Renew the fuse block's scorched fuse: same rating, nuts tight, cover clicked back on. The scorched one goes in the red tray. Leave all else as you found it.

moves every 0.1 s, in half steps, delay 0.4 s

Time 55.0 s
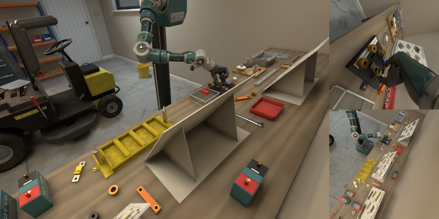C535 R580609459538582457575500567013t515527624i515566625m506543574r490540566l479539560e465556473

hold
Rt501503500i500496500
hold
Ri500496500
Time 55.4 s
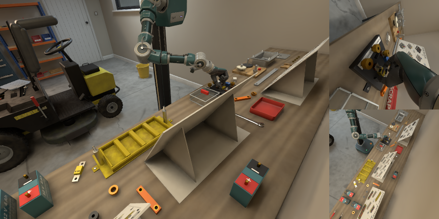C535 R580612459538582457575500567011t514529624i515566625m506543574r490540566l479539560e465557474

R500500504t501503500i500496499l500500499
Rt502510497i502488496m500500497r500500497l500500498
Rt502518494i503481493l500500497
R500496502t503520493i504481493m500500497r500500497l501500497
R500490502t502517495i502483495m500500497r500500497
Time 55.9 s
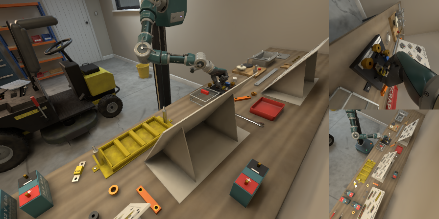C535 R580612459538582457575500567008t514531624i515565626m506543574r490540566l479539560e465557474

R500482502t501510497i501490497m500500497r500500497l501501497
R500474504t501508498i500491498m500500497r500500497
R502462504m500500497r500500497l500500498
R502450502m500500497r500501497l500500498
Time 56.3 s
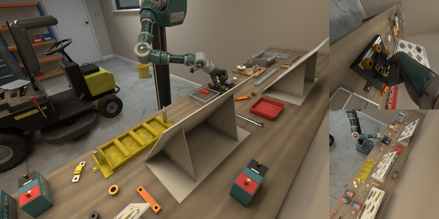C535 R580612459538582457575500566007t514532624i516563625m507544572r490540563l479539557e465557474

R504434498m500500497l500500498
R508420494
R523416483m500500497r500501498l500501499
R542428466
